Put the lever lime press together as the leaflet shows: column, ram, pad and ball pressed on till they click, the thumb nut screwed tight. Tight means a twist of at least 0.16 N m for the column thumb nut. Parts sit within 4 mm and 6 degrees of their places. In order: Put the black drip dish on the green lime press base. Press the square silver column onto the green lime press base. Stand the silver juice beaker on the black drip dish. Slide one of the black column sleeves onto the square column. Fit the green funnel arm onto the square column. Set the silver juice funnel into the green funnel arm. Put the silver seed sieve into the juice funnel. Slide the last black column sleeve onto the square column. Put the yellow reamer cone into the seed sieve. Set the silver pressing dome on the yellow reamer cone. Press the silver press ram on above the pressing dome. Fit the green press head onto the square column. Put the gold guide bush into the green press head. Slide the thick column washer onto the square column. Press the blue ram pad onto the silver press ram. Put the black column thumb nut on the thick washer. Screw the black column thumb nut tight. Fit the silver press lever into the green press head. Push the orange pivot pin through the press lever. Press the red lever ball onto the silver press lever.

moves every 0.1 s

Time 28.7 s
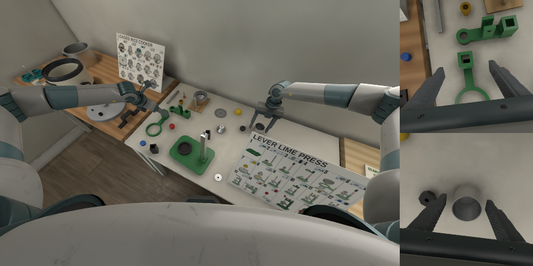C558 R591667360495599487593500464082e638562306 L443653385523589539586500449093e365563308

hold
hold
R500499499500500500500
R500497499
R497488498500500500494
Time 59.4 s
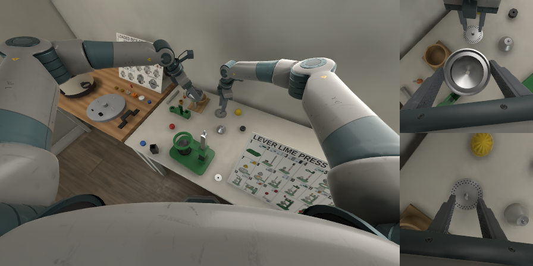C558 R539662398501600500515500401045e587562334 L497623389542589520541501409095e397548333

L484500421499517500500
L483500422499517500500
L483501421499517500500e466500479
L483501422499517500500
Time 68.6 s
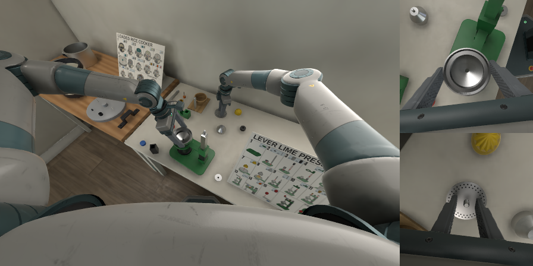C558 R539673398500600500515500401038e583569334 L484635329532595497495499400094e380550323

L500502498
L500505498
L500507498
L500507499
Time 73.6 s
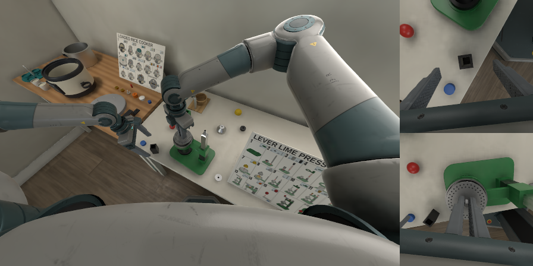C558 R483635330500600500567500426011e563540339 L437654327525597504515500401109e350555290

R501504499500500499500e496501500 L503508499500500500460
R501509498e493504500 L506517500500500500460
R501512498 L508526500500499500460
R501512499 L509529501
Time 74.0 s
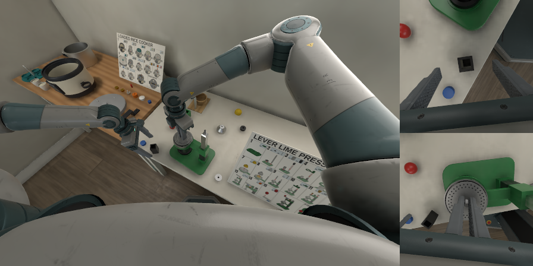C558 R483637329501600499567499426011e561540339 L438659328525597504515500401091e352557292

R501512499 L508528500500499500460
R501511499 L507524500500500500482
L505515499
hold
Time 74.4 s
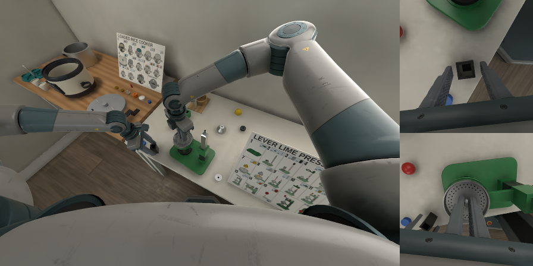C558 R483640329501600500567499426011e561542339 L440667328526597504515500401058e354562295

R501501499 L502502499
hold
hold
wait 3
R501501499500500499514 L500499499500500500460
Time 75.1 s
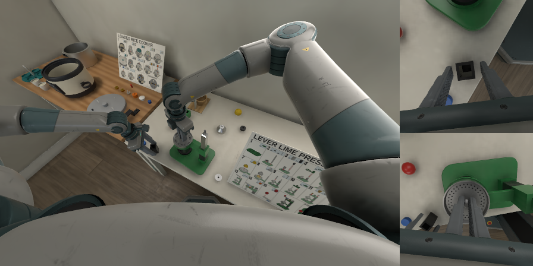C558 R483641330501600500567499426011e561543339 L440667328526597504515500401058e355562295

L500499499500500500460
L500499499500500500460
L501499499500500500490
R501493498 L502492499500500500490
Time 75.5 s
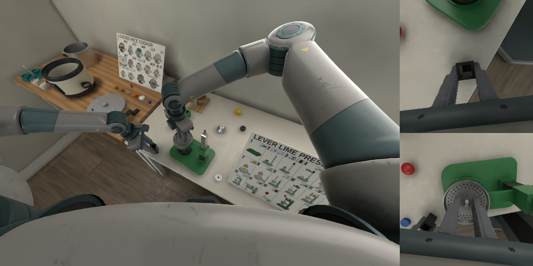C558 R483641330502600499567498426025e561543339 L440667328526597504515500401031e355562295

R501482498 L503481500500500500490
R506470503500498501500 L507465501500502501500e499483503
R515462511500494501500 L515449503500505501500e501475508
R528468522500488501500 L523438505500509500500e507470515
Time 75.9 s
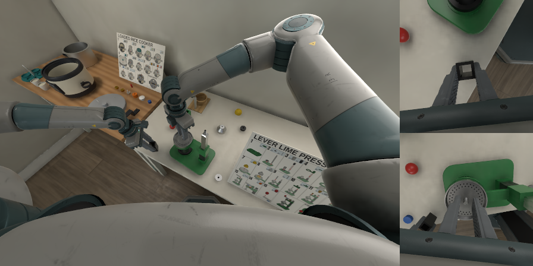C558 R484634330501600499568499427025e564538338 L442659328525597503514500401031e354558295

R542483533500483500500 L529433507500511500500
R552500540500479500500 L532432508500513500500
R557511544500478500500 L533431508500514500500
R558517545500477500500 L534431507500515500500e522465527
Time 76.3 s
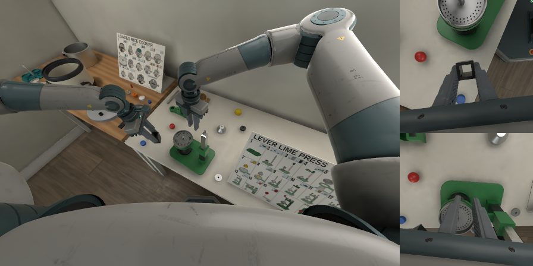C558 R496631340501600500580499440025e578537337 L449641331526597501503500400031e358549301

R559519545501477500500 L535431506500514500500
R558520545501476500500 L536432504500514500500
R559522545501476500500 L537433503500514500500
R559523545500476500500e536515490 L539434501499514500500e531464527
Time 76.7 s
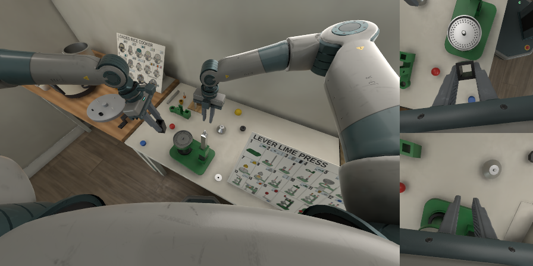C558 R516638356501600500593499464025e592541334 L461617333525597497486500401031e365537309

R558523546500476500500 L542435499499515500500e534462527
R558523545500476501500 L545437495500514500500e539462527
R558524545501476500500 L548440491500514500500e542464527
R558524545501476500500 L552446485500514500500e546466527
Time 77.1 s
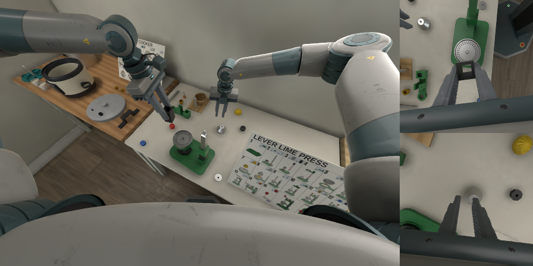C558 R533645370501600499599499490025e602546331 L474597332524597493471500404031e376525317

R557524545501476500500 L556453479500514500500e550467527
R557524544501476500500 L556464473500514500500
R557524545501476500500 L554476468500513500500
R556523543501477500500 L549488467500512499500
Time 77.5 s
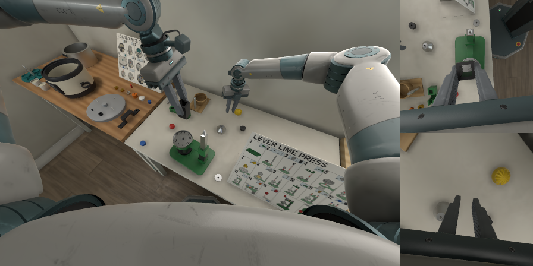C558 R551653385500600499599500515025e606552329 L491585325522597489456500410031e392515325

R552522541501478500500 L542496467499510499500
R545519535501481500500 L535502470499508499500
R534514527501485500500 L529507473500506499500e533498513
R522508518501490500500 L522512479500505499500e526502511
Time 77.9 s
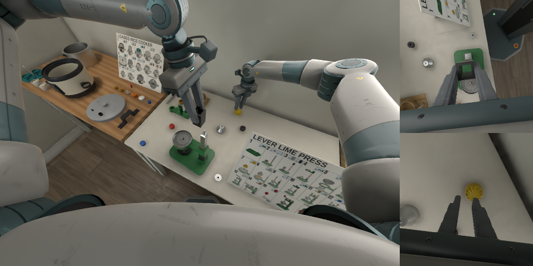C558 R566660397500600499593500536025e606559328 L503584316521597486448500415031e405513331

L514517485
L507520492
L502521496
L500517498500500500500
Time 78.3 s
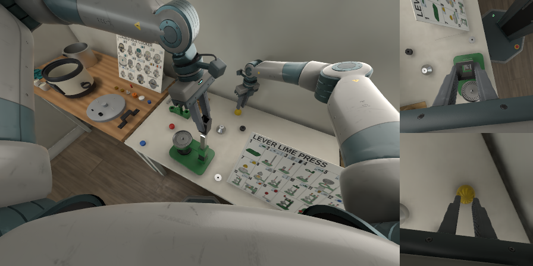C558 R569661399500600500592500540025e605561329 L507590313522597486445500416031e409515334

R500499499
hold
hold
hold
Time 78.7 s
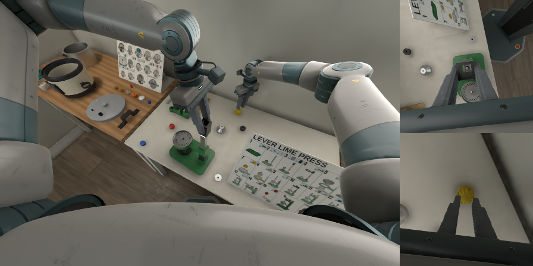C558 R569661399500600500592500540025e605561328 L507593313521597486446500416031e410516334

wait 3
R498499498 L499499499
L498499499
hold
R498498499
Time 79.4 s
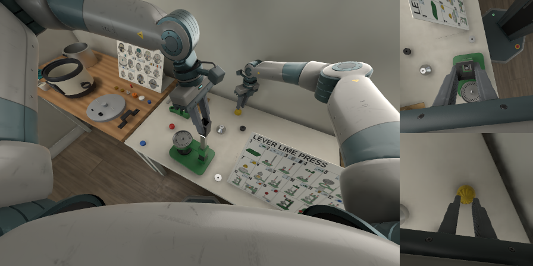C558 R569661399500600500592500540025e605561328 L507593313521597486446500416031e409517334

hold
R499498499
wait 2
L500503498
L500507498
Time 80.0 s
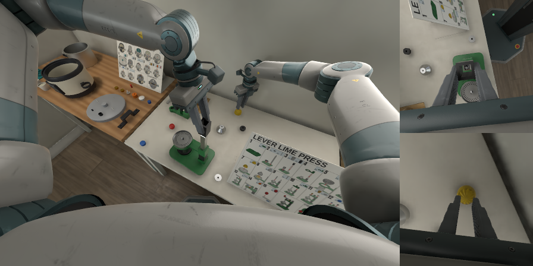C558 R569661399500600500592500540025e605561329 L507593313521597486446500416031e409517334

L500509498
L500509499
L500508499
L499507499
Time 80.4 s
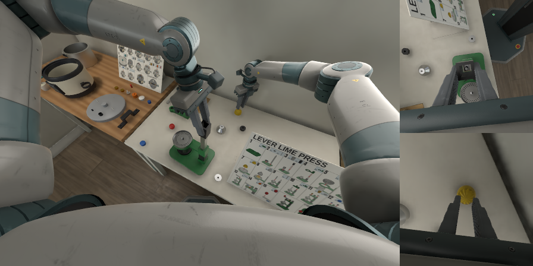C558 R569661399500600500592500540025e605561329 L507596313521597486446500416031e410519335

hold
hold
hold
hold
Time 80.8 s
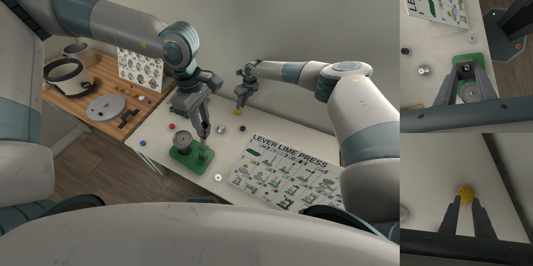C558 R569661399500600500592500540025e605561329 L507598313521597486446500416031e410519335

R500499499500500500540 L500509499
R500499499500500500540 L500520499e503512504
R499499499500500500534 L500534499
R499499499 L500542499
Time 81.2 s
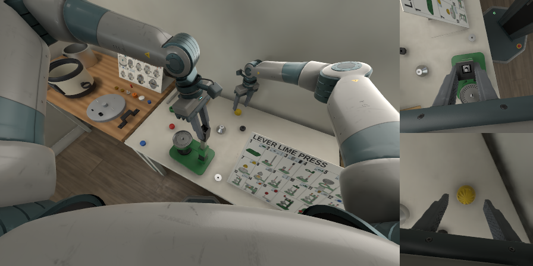C558 R569661399500600500592500540074e605561329 L507604313521597486446500416031e410522336

L499548498
R500500499 L499548498
R500507498 L499541498e505528505
R500516498 L500533499
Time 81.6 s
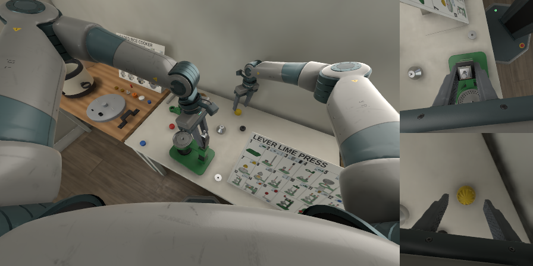C558 R569662399500600500592500540074e605561329 L507619313521597486446500416031e412532338

R500525498 L500522499
R500528499 L500515499
R500527499 L499508499
R499522499
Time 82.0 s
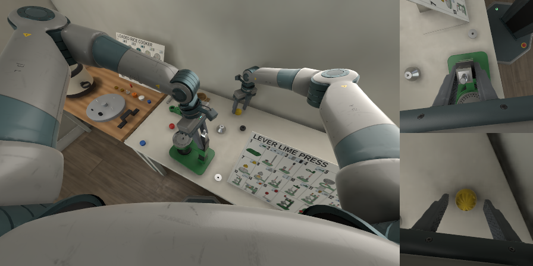C558 R569670399500600500592500540074e603566329 L507623313522597486446500416031e413535339

R499515499
hold
hold
hold
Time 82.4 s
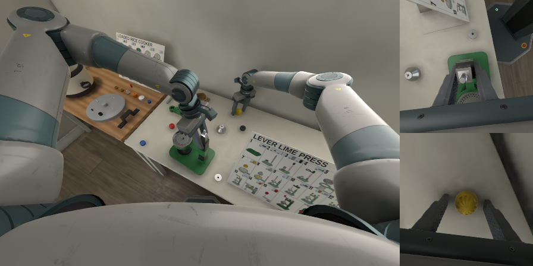C558 R569673399500600500592500540074e601569329 L507623313522596486446500416031e412536339

hold
R500498499500500500460 L499502499501500501514
R500498499500500500460
R500498499500500500460 L500501499
hold
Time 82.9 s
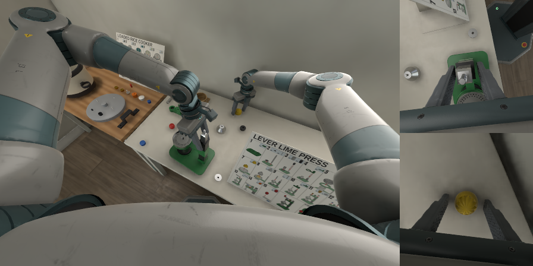C558 R569673399500600500592500540074e601569329 L507624313521597486446500416045e413536339

L500499498500500500500
hold
R499499498500500500460
R499499498500500500490 L499499499
R499497498500500500490 L499497499
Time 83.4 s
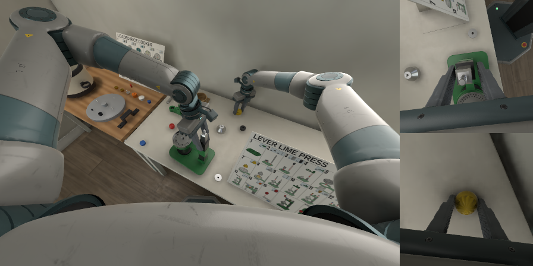C558 R569673399500600500592500540047e601569329 L507624312521597486446500416045e413536339

R499489498500500500490 L497489501
R497479496 L495478502
R487468489 L493468504
R476462480e509472501 L491462504
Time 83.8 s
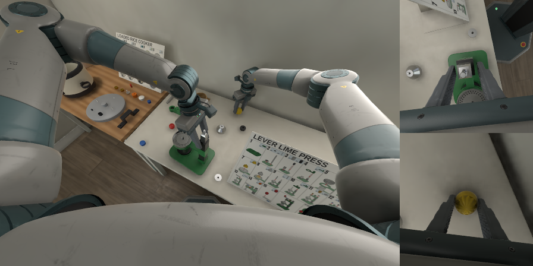C558 R568669398500600500592500540047e603566328 L506619313521597486446500416045e411533338

R465461471e508469501 L488460507500497500500
R459464465500501499500 L483463511500493501500
R458471464 L474477520501487501500
R461477466 L466492528501481502500e463493483
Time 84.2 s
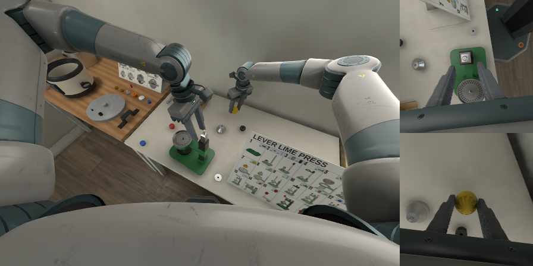C558 R556658389501600501592499540047e606556329 L501608317522597488451500413045e404526335

R469483473 L459507534501477503500e460501482
R477487480 L457515537501475503500
R486492488 L457520536501474503500
L457522536501474504500
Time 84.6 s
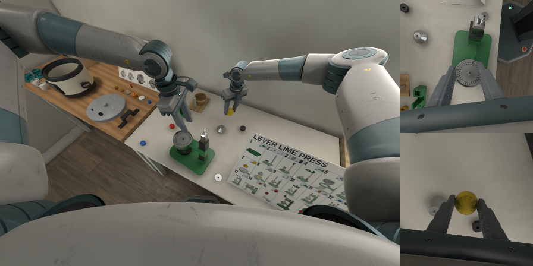C558 R548653382501600500592499540047e606552329 L489611328521597494474500403045e392527329

L458523535501474504500
L458524535501474504500
L458525535501474504500e475511486
L458525535500474504500
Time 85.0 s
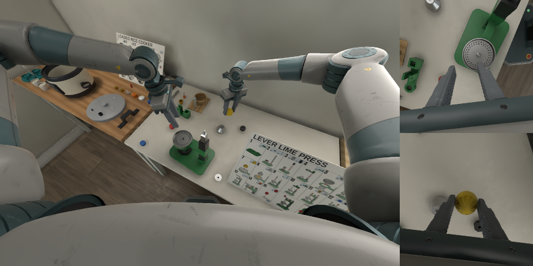C558 R547653382501600500592499540047e605552329 L476619340519598500503499400045e382531324

L458525535500474504500
L458526535500475503500
L458526534500474503500
L458526534500474503500
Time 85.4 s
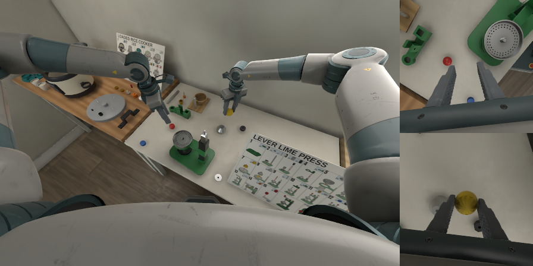C558 R547653382501600500592499540047e606552329 L462627351515599504530499405045e376536320

L458526533499474504500
L458526533499474504500e495512497
L458526533499474503500e497510498
L459525533499475503500e498511499
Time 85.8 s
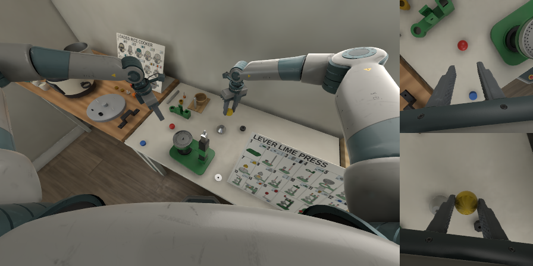C558 R547653382501600500592499540047e606552329 L449636362510599505556499417045e373539318

L461524531499476503500
L464522528499478503500
L471517522499482502500
L479512516500487501500
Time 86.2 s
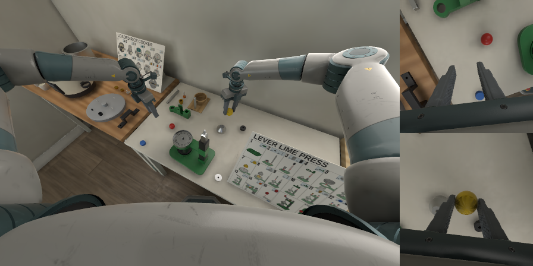C558 R547653382501600500592499540047e606552329 L438643371506600505574499433045e373543317

L488507509500492501500
hold
hold
hold
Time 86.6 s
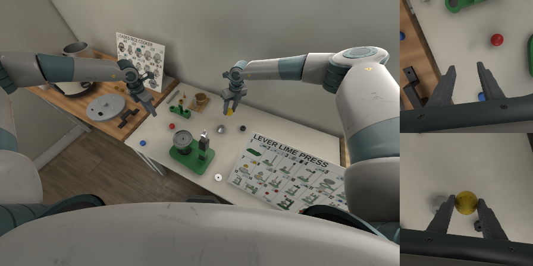C558 R547653382501600500592499540047e606552329 L434645374505600506579500438045e373544317

hold
hold
hold
R501499499 L502498499
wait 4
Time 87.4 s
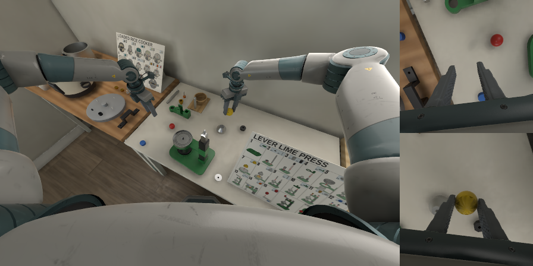C558 R547653382501600500592499540047e606552329 L435645374505600506579500438045e373544318

B499503496
B497511485
B495523470
B493536455
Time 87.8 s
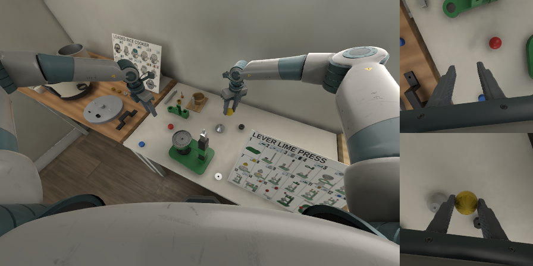C558 R547653382501600500592499540047e605552327 L434644374504600506579500438045e372544319

B491546442
B490553433
B490556429
B490557428
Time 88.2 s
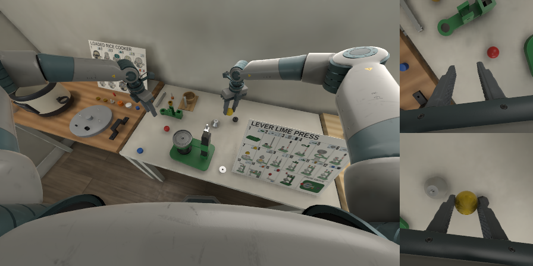C558 R547653382501600500592499540047e606552326 L435644374505600506579500438045e372544321

B491554430
B491548437
B493539449
B494528463
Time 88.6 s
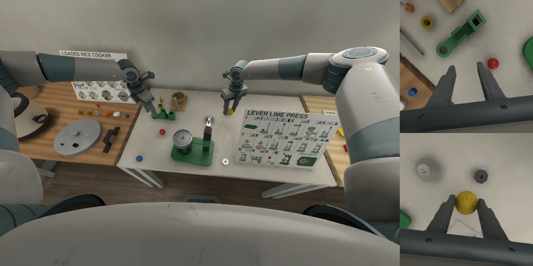C558 R548653382501600500592499540047e607552327 L435645374505600506579500438045e374544320

B497516478
hold
hold
hold
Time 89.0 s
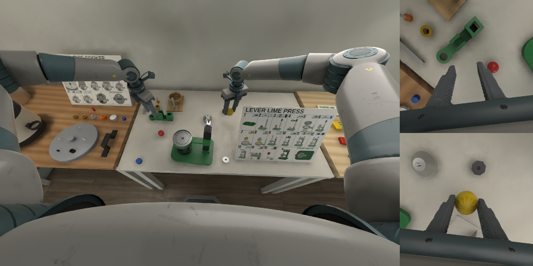C558 R548653382501600500592499540047e606552329 L435645374504600506579500438045e373544318

hold
hold
R492494492
R484490485
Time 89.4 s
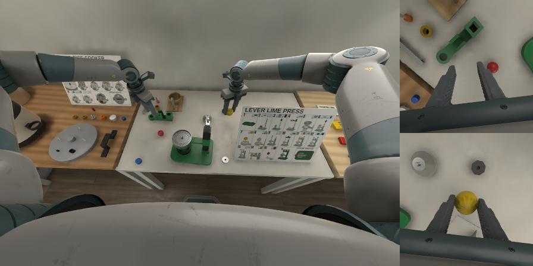C558 R547653382501600500592499540047e606552329 L435645374505600506579500438045e373544318

R471484475
R461479468
R453475462
R450473459
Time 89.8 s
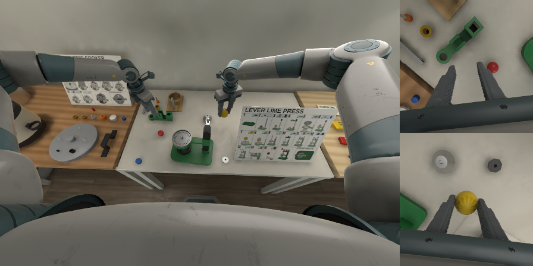C558 R536647373501600501592499540047e603548331 L435645374505600506579500438045e373544318

R449472458
R449473457 L501499499
R449474457e466483510
R449474457499501500500
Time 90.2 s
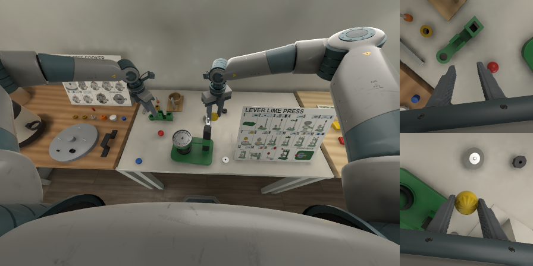C558 R520639361501600501592499539047e595542333 L435645374505600506579500438045e373544318

R448474457
R448474457
R448476457
R448477456
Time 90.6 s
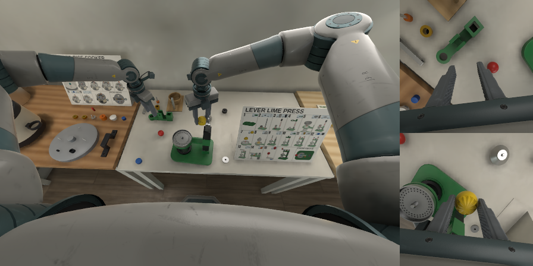C558 R504631348501600500592499539047e583537336 L435645374505600506579500438045e373544318

R448479456
R449483457
R454496461
R463509468
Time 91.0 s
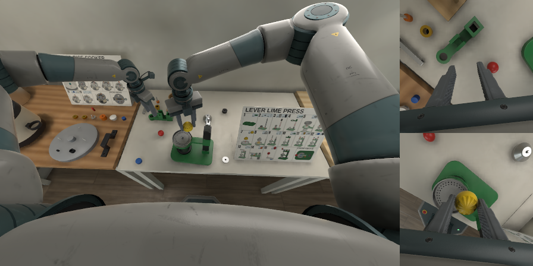C558 R487626335501600500592499539047e568534338 L435645374505600506579500438045e373544318

R476518479e469511501
R488520488e482512501
R496515495e493510501
hold
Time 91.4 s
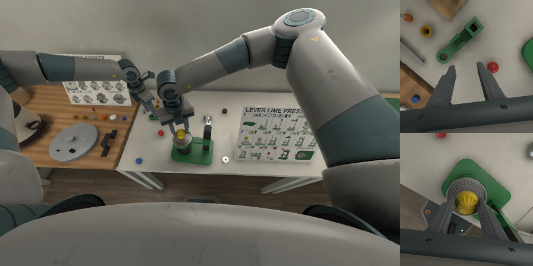C558 R481631330502600500592499539047e561537338 L435644374505600506579500438045e374544318

hold
hold
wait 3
R502499499
hold
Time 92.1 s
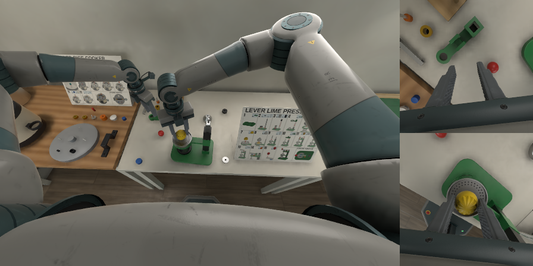C558 R481633330501600500592499539047e560538338 L435645374505600506579500438045e374544318

hold
hold
R502503499
R503508499501500500500
R503511499
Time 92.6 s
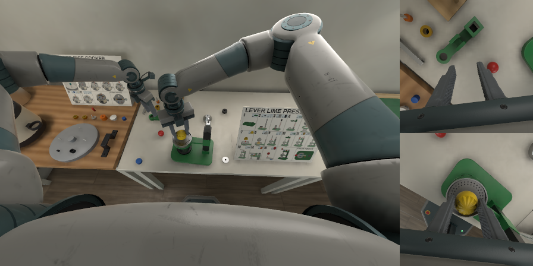C558 R481634330501600500592499539047e561539338 L435645374505600506579500438045e374544318

R502512499
R502511498
R501510499
R501510499
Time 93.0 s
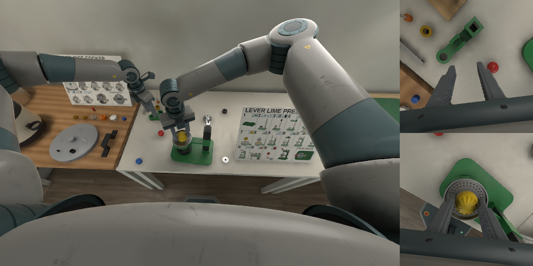C558 R482638330501600500592499539047e560542338 L435645374505600506579500438045e374544318

R501510499
hold
hold
hold
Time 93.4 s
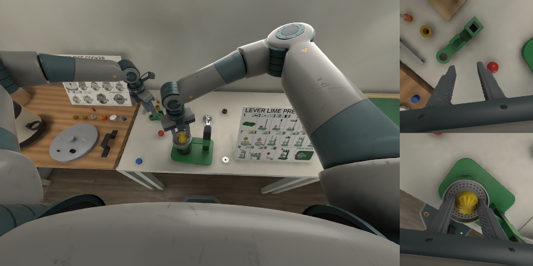C558 R482640330501600500592499539047e560543338 L435645374505600506579500438045e374544318

R501501499500500500510 L501499499500500500497
hold
hold
hold
R501498499 L502498500
